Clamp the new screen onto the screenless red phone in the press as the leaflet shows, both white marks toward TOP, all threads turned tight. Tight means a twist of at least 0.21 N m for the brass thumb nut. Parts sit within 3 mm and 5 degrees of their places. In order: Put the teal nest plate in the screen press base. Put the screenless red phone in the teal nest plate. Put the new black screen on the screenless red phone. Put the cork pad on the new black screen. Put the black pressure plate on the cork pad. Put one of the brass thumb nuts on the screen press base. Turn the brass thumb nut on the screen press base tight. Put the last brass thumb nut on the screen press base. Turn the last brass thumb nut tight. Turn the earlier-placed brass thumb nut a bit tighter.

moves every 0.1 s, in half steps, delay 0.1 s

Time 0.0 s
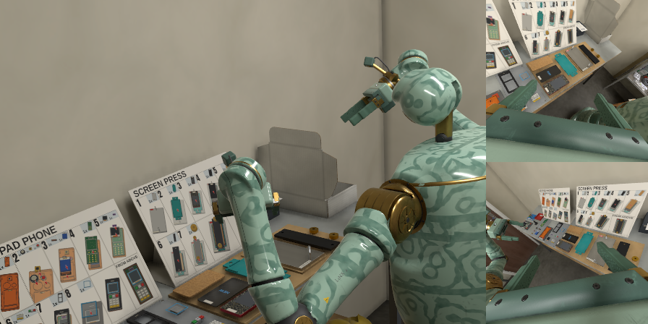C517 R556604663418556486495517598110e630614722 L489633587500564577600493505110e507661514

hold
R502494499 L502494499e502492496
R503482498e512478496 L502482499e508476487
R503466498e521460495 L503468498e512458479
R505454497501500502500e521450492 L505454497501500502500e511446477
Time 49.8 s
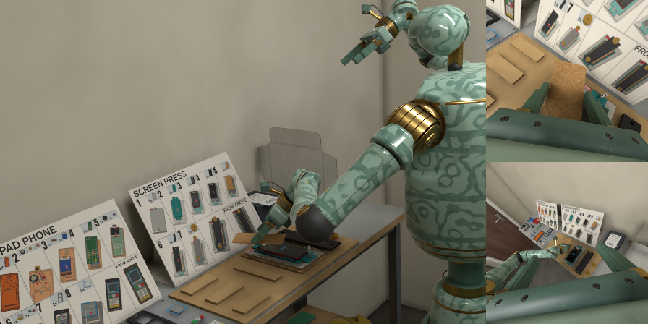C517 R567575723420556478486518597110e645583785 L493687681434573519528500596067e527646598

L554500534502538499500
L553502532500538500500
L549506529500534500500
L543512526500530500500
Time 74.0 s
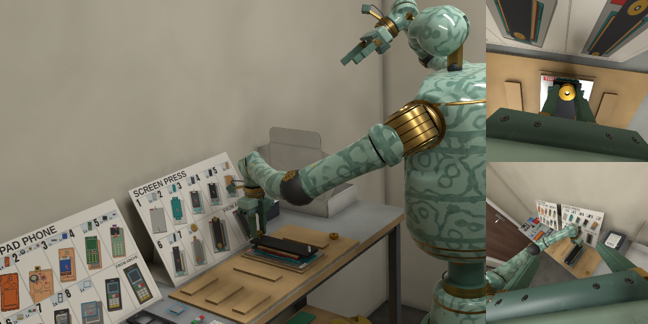C517 R567575723420556478486518597110e645583785 L492697705500600500576500564028e521638639

L500498500503584501500
L500498500503584501500
L500498500500578500500
L500498500500550500500
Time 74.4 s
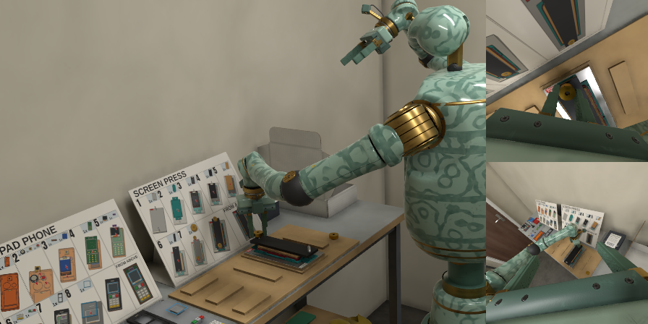C517 R567575723420556478486518597110e645583785 L492697705500600500600500507028e521638638

hold
hold
hold
L502498499500494500510
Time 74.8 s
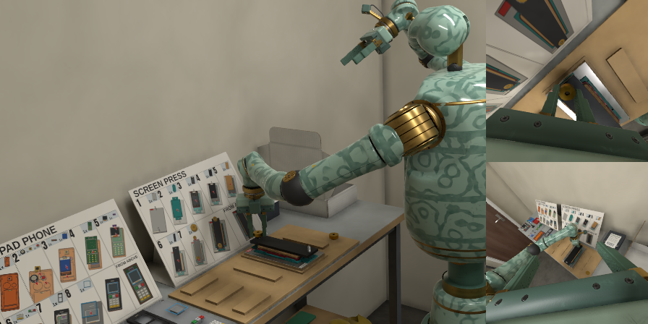C517 R567575723420556478486518597110e645583785 L492697705500600500600500492028e521638639

L502498499500482500500
L500500500500446500500
L500500500500410500500
L500500500500394500500
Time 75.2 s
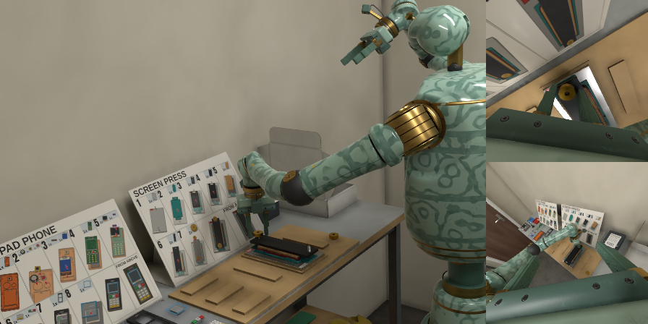C517 R567575723420556478486518597110e645583785 L492697705500600500598500521038e521638639

L500500500500392500500
L502500499499390498500
L502498499499390498500
L500498500498392501500
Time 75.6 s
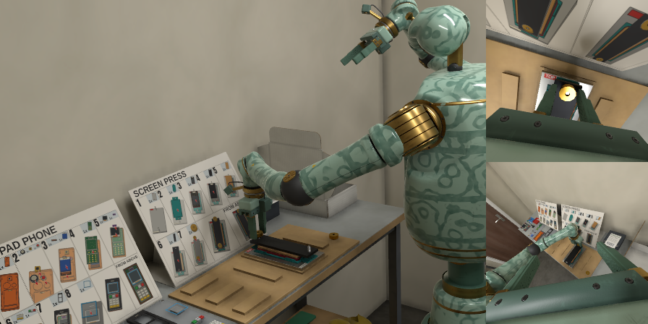C517 R567575723420556478486518597110e645583785 L492697705501600501550499586038e521638639

L500500500498392501500
L500500500499390498500
L500498500499390498500
L501498502500392500500
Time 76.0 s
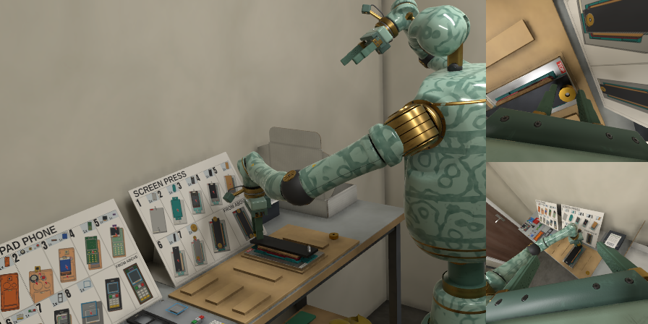C517 R567575723420556478486518597110e645583785 L492698705501600500470500595038e521638639

L502498499500392500500
L502498499499390498500
L502500499499390498500
L500500500499392498500
